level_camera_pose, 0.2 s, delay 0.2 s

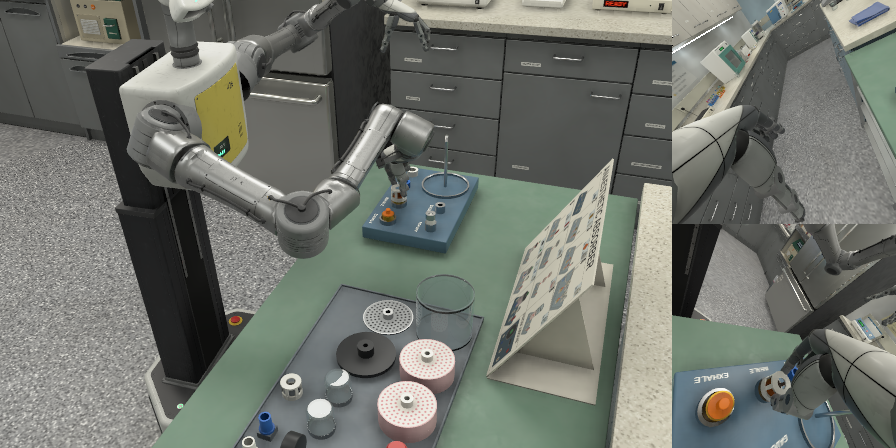R 98 862 1415, 13 99 9, -35 -4 93, 19, tips 15 27 134, 17 76 135, 7 49 68, -11 47 60. L 153 680 1890, -1 100 0, -100 -1 -5, 104, tips 9 10 133, 25 -112 135, 7 -113 135, -11 -113 131. Base. Camera 954, -4 56 83, 100 7 0
R525715604513599509465496593019t500500500i500500500m500500500r500500500 L538670723499600500400499495104t500500500i500500500m500500500r500500500 B500500500

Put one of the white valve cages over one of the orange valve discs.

R525716604513599509465496593004t501509499i501490498m500499501
